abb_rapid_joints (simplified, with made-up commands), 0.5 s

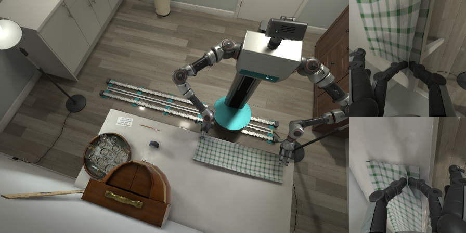R joints 80 48 -111 107 -146 55 85, 575 -256 809, 58 0 -81, -81 0 -58, 1, tips 0 -10 144, 23 86 141, 0 8 146, -23 87 141. L joints 61 65 -109 120 10 -53 92, 544 337 811, 59 -1 -81, -81 0 -59, 0, tips 0 10 144, 23 -88 140, 0 -7 146, -23 -87 140. Torso joints 725. Base. Camera 1069 -283 2272, -37 -15 -92, -31 95 -3
T_ROB_R: MoveAbsJ [79.6,47.5,-110.9,107.1,-146.1,55.5,84.6], v10, fine, tool0;
T_ROB_R: g_MoveTo 0.5;
T_ROB_R: Set_thumb [0.0,-10.4,144.0];
T_ROB_R: Set_index [23.0,85.9,141.3];
T_ROB_R: Set_middle [0.0,7.8,145.9];
T_ROB_R: Set_ring [-23.0,86.8,141.0];
T_ROB_L: MoveAbsJ [61.1,65.1,-108.8,120.1,9.9,-52.8,91.8], v10, fine, tool0;
T_ROB_L: g_MoveTo 0.0;
T_ROB_L: Set_thumb [0.0,10.1,144.0];
T_ROB_L: Set_index [23.0,-87.8,140.3];
T_ROB_L: Set_middle [0.0,-7.2,145.5];
T_ROB_L: Set_ring [-23.0,-86.7,140.5];
Set_torso [724.6];
Set_base [0.0,0.0,0.0];

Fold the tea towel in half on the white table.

T_ROB_R: g_MoveTo 47.4;
T_ROB_R: Set_thumb [0.0,-32.6,144.9];
T_ROB_R: Set_index [23.0,102.6,129.0];
T_ROB_R: Set_middle [0.0,31.8,146.4];
T_ROB_R: Set_ring [-23.0,102.1,128.8];
T_ROB_L: MoveAbsJ [61.1,65.1,-108.8,120.1,9.9,-52.8,91.7], v10, fine, tool0;
T_ROB_L: g_MoveTo 45.8;
T_ROB_L: Set_thumb [0.0,32.7,144.7];
T_ROB_L: Set_index [23.0,-103.1,129.2];
T_ROB_L: Set_middle [0.0,-31.2,146.3];
T_ROB_L: Set_ring [-23.0,-102.9,129.5];
Set_base [0.0,0.2,0.0];
